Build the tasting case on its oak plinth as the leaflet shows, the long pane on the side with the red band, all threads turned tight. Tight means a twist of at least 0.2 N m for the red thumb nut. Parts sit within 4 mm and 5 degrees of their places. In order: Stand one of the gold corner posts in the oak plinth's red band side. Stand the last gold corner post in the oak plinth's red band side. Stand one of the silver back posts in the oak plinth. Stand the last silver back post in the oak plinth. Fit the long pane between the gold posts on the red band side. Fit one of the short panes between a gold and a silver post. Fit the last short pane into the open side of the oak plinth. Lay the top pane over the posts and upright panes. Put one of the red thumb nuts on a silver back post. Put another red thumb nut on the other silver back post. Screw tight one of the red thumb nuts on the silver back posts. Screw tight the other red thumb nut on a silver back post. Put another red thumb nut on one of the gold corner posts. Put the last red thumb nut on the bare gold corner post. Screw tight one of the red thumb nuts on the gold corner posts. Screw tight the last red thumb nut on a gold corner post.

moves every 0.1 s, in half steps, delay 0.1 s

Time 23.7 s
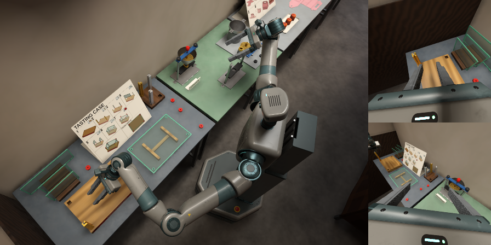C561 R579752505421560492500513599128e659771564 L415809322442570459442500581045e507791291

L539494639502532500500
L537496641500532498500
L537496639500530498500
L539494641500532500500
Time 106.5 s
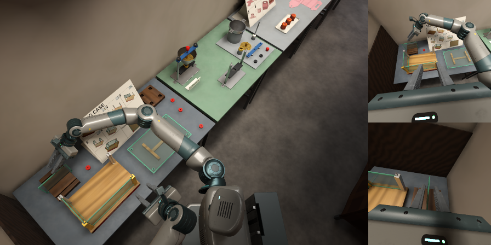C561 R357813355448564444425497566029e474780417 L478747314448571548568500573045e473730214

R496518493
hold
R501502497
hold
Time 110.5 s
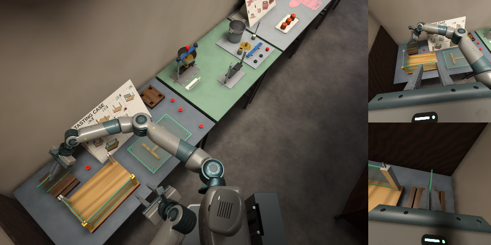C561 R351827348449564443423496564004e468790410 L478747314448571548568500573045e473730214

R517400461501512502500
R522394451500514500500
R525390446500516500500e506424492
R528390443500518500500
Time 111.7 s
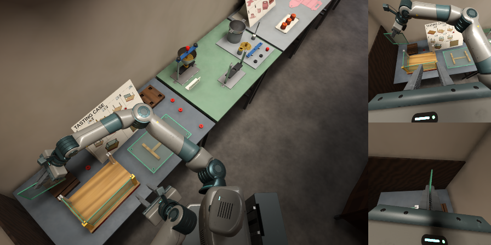C561 R360780326436564457442496581004e471757403 L479747314448571548568500573045e473730214

hold
R502496499
hold
hold
B497501498
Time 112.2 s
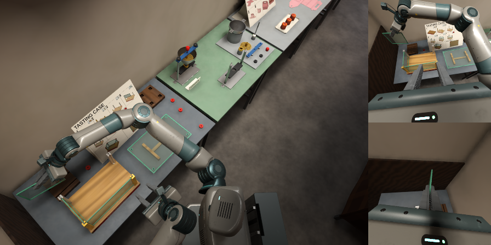C561 R361778325436564458442496581004e471755403 L478747314448571548568500573045e473730215

B489504492
B478508483
B466512474
B456516466
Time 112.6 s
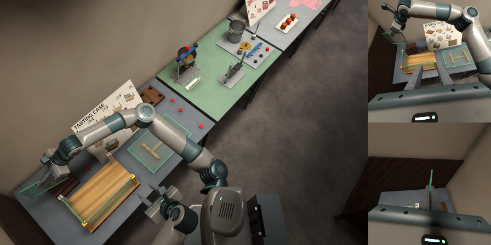C561 R365779329435564459444496583004e478755404 L482748315450571549570500571045e476730216

B447520460
B442522455
B438523452
B437524451
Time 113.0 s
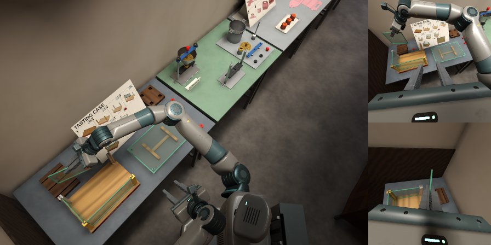C561 R393778344431564467454496588004e512755407 L508747318455571555578500563045e489729220

B438524452
B442523455
B448520459
B456517465
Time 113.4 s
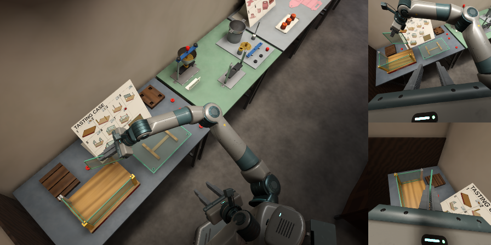C561 R428778359427564477466496594004e555755404 L539747317463571560585500552045e506730223

B466513473
B476508482
B488504491
hold
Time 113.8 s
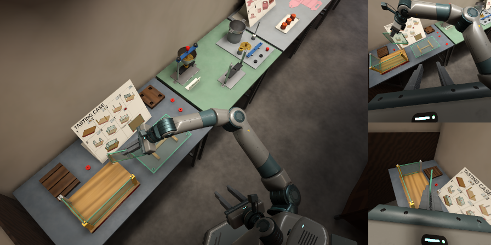C561 R450778366425564483474496597004e580755400 L557747314468570563589500545045e516730223

hold
hold
hold
hold
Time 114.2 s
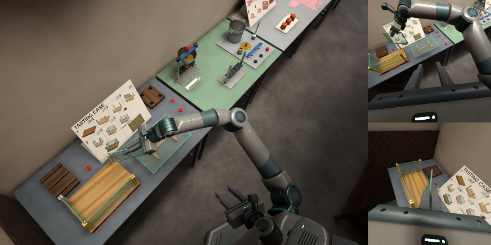C561 R450779367425564483475496597004e581755400 L556747315469571563590500544045e517730223

hold
hold
hold
R493498498500512500500 L500498497
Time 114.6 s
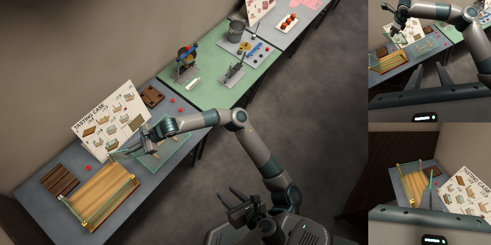C561 R451778366425564483475496597004e581755400 L558747314468571563590500544045e517730223

R489496499498524501500
R482496497498538501500
R475498497498548501500 L503498495
R469502497500556500500
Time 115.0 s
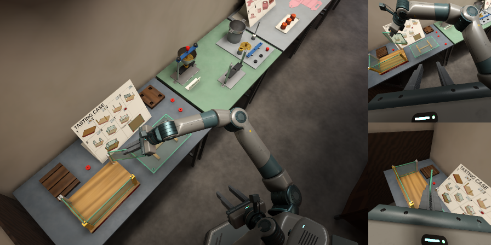C561 R449778367423564491486497599004e580753398 L557747314469571563590500544045e517730223

R466500499498562501500
R469500499498564501500
R472498500498564501500
R473502498498564501500
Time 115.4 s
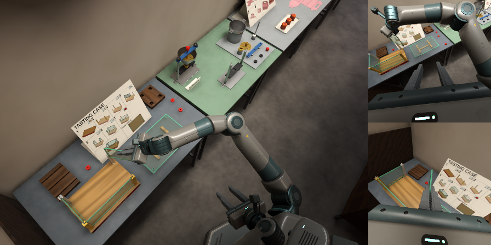C561 R443779367425564516519498598004e573746388 L557747314469571563590500544045e517730223

R473506498498562501500
R476514499498558501500e428500396
R480522498498550501500e436510407
R490532497498534501500e453514435
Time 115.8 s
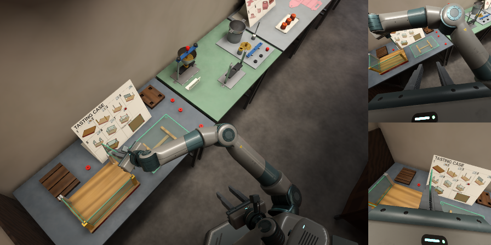C561 R438780367435564541553499585004e561743371 L557747314469571563590500544045e517730223

R496536498498520501500e470522465
R502528499
R503516500
hold
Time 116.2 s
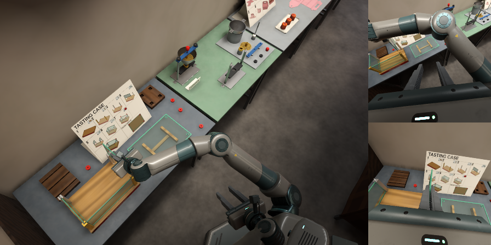C561 R436786367442564551566500575004e555745363 L557747314469571564590500544045e517730223

R503502498
hold
hold
hold
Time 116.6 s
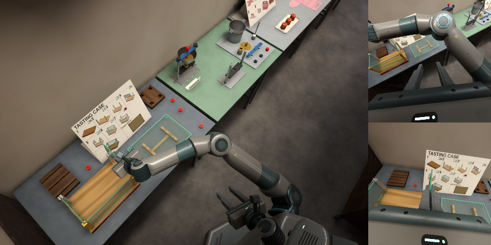C561 R436787367442564550566500575004e555746364 L557747314469571564590500544045e517730223

hold
hold
R503496500
R503498500
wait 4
R504502499
R504506499
R506510501
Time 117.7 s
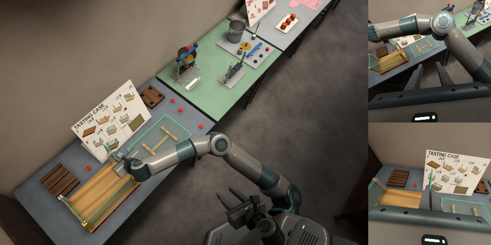C561 R437788367442564550566500575004e555746364 L557747314469571564590500544045e517730223

R504510499
R504512499
R503512498
R503512500
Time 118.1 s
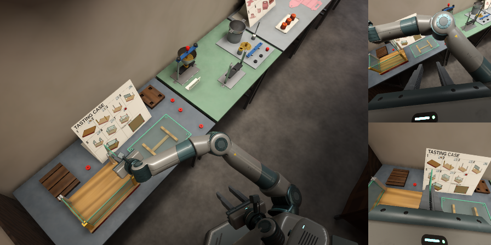C561 R437790367442564550566500575004e555747365 L557747314469571564590500544045e517730223

R503510500
R503510500
R503510498
R503512498
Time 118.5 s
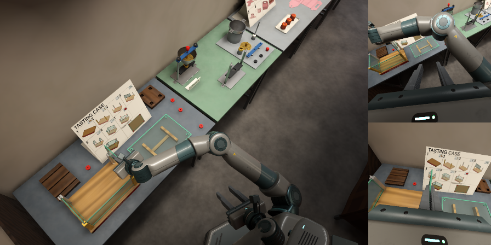C561 R437793367442564550566500575004e555748366 L557747314469571564590500544045e517730223

R503510498
hold
hold
hold
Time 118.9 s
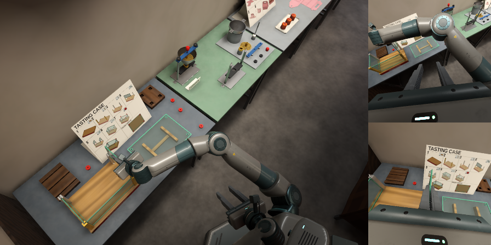C561 R437795367442564550566500575004e555748366 L557747314469571564590500544045e517730223

hold
R502524499
R502554499
R502582499
R502594499
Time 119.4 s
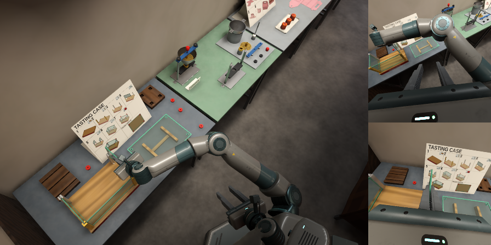C561 R437798367442564550566500575004e554750367 L558747314469571564590500544045e517730223

R502596499
R503594498e484544502
R503578498
R503562498
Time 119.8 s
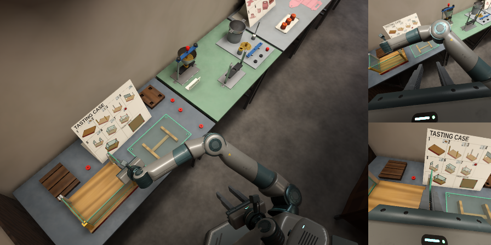C561 R437815367442564551566500575004e552758369 L557747314469571563590500544045e517730223

R503544498
R502532499
R502518499
hold
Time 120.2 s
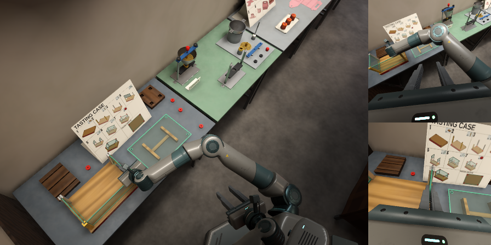C561 R437824367442564551566500575004e551762369 L557747314469571563590500544045e517730223

hold
R503502498500500500525
hold
hold
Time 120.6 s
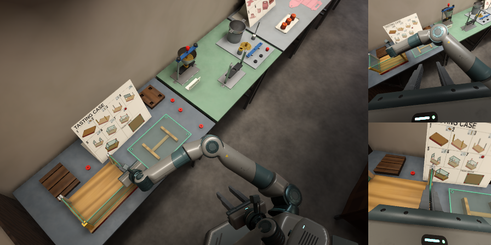C561 R437825367442564551566500575004e551762369 L558747314469571564590500544045e517730223

hold
R503490498
R506464498
R509434493500500500490
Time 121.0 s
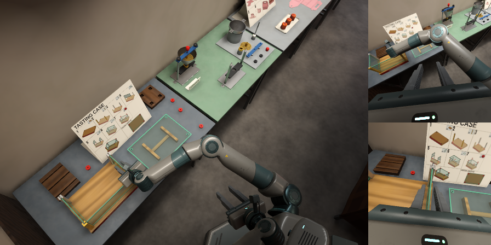C561 R437826367442564551566500575029e551762369 L557747314469571563590500544045e517730223

R513416482493496501500
R515418468483490504500
R515442455468482505500
R513468446457476506500
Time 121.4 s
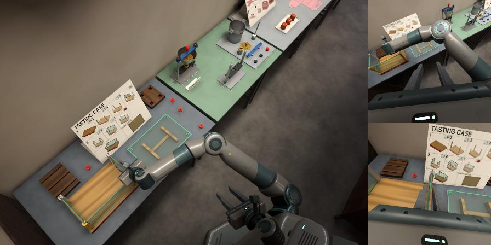C561 R438814365441566547564503577019e554757370 L557747314469571564590500544045e517730223

R511490440449472507500
R510500436445470508500e540532570
R513500436443468509500
R516494433443468512500
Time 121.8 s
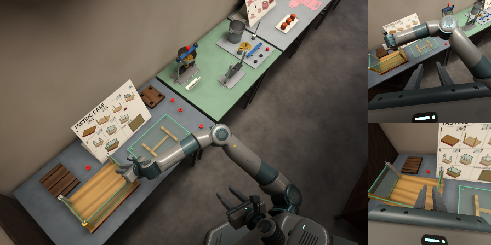C561 R440811355433572519552527581019e561758381 L557747314469571564590500544045e517730223

R520488438443470515500
R522482441445472518500
R524476447445474521500
R527470450445476524500
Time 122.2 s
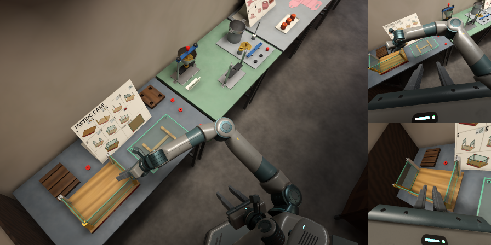C561 R443810345428567484535556575019e568767393 L557747314469571564590500544045e517730223

R531464455444478526500
R534460463444482529500
R537456473445486531500
R540454483446490535500
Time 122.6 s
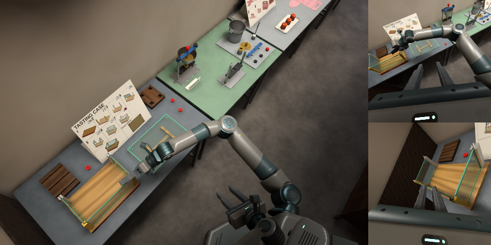C561 R447804337423546456516581556019e576780403 L557747314469571563590500544045e517730223

R543454494447494537500
R547456504447498540500
R551460516450506540500
R554466529450512540500
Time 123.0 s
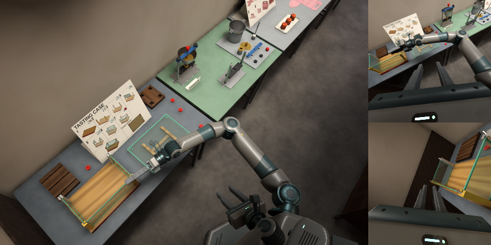C561 R454797336419514443496596529019e585797410 L557747314469571563590500544045e517730223

R560472539453520540500
R563482550453524537500e560578514
R566494560458532534500e556560512
R569508568461538531500e553568506
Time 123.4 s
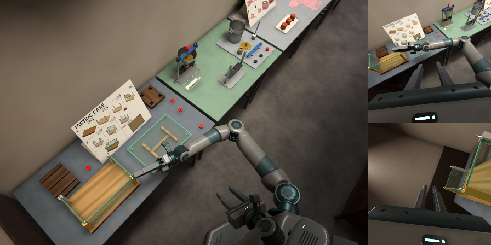C561 R463792343415480452475597503019e596810414 L557747314469571563590500544045e517730223

R573526575464546526500e552562504
R576542583467552519500e548564500
R579560586472556510500e544560498
R580574587476558502500e541560493
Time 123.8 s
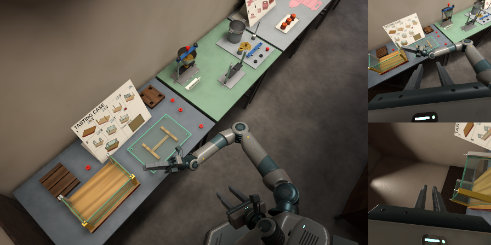C561 R475796356411459481460591491019e606821416 L557747314469571563590500544045e517730223

R580588582481558495500e535552493
R581596573483556488500
R583602562487552480500
R583608556492550473500
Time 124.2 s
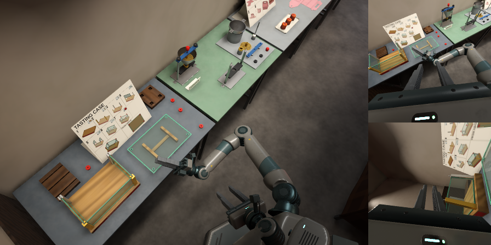C561 R488810371410460516458591493019e613829415 L558747314469571563590500544045e517730223

R584612548492548468500e523538490
R585614545495546465500e516536488
R585614540496544463500e512536486
R581614538497542461500e509538483
